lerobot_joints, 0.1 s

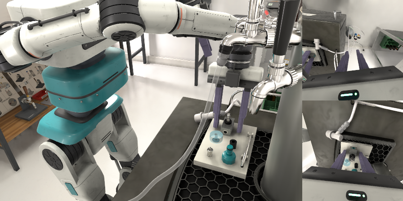R joints 108 -10 -124 56 -62 83 -38, 529 -6 955, 2 -23 -97, 100 7 0, 52. L joints 142 56 -124 136 97 -79 91, 381 246 1056, 33 10 -94, -32 95 0, 31. Torso joints 378. Base. Camera 652 -597 1417, -44 72 -54, 87 48 -7
{"right_j1.pos": 107.9, "right_j2.pos": -9.6, "right_j3.pos": -123.6, "right_j4.pos": 55.7, "right_j5.pos": -61.8, "right_j6.pos": 82.7, "right_j7.pos": -37.9, "right_grip.pos": 41, "left_j1.pos": 142.3, "left_j2.pos": 56.0, "left_j3.pos": -124.2, "left_j4.pos": 136.0, "left_j5.pos": 96.7, "left_j6.pos": -79.1, "left_j7.pos": 91.2, "left_grip.pos": 24, "t1.pos": 378.2, "forward.pos": 0.0, "left.pos": 0.0, "turn_left.pos": 0.0}

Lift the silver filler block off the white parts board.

{"right_j1.pos": 107.9, "right_j2.pos": -9.6, "right_j3.pos": -123.6, "right_j4.pos": 55.7, "right_j5.pos": -61.8, "right_j6.pos": 82.7, "right_j7.pos": -37.9, "right_grip.pos": 9, "left_j1.pos": 142.3, "left_j2.pos": 56.0, "left_j3.pos": -124.2, "left_j4.pos": 136.0, "left_j5.pos": 96.7, "left_j6.pos": -79.1, "left_j7.pos": 91.2, "left_grip.pos": 24, "t1.pos": 378.2, "forward.pos": 0.0, "left.pos": 0.0, "turn_left.pos": 0.0}
